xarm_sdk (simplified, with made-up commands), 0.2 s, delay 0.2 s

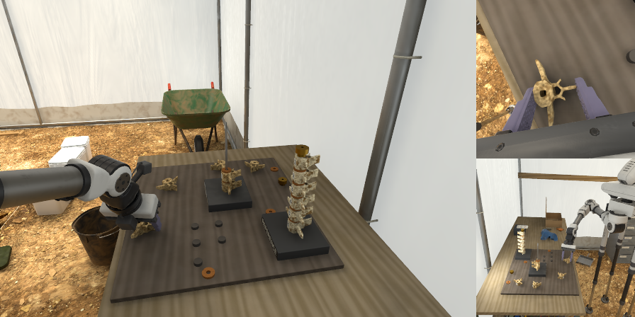R 546 -173 35, 37 29 -88, 63 -77 1, 55. Base. Camera 293 -732 502, 64 62 -45, 70 -72 0
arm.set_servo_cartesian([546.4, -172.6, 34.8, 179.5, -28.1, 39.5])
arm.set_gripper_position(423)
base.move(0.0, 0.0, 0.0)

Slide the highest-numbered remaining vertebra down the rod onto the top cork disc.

arm.set_servo_cartesian([572.0, -179.0, 91.5, 179.5, -28.1, 41.2])
arm.set_gripper_position(345)
base.move(0.1, 0.1, 0.0)
